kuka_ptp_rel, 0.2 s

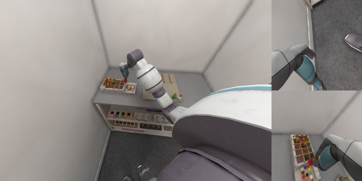R joints 32 24 -5 111 26 -92 7, 682 -287 1027, 1 0 -100, 99 12 1, 1, tips 21 42 153, 24 72 154, 9 56 78. L joints -10 11 -4 49 1 -23 -5, 78 366 272, -48 25 -84, -85 9 51, 119, tips 22 14 152, 30 -130 154, 6 -130 154. Torso joints 563. Base. Head -32 49. Camera 102 -41 1541, 56 -35 -75, -52 -85 0

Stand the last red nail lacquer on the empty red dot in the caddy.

R: PTP_REL {A1 3.09, A2 -2.97, A3 -3.36, A4 -3.29, A5 -1.23, A6 0.72, A7 -1.18}
R: GRIP(0.3)
L: PTP_REL {A1 0.04, A2 0.02, A3 0.01, A4 0.23, A5 0.02, A6 -0.10, A7 0.00}
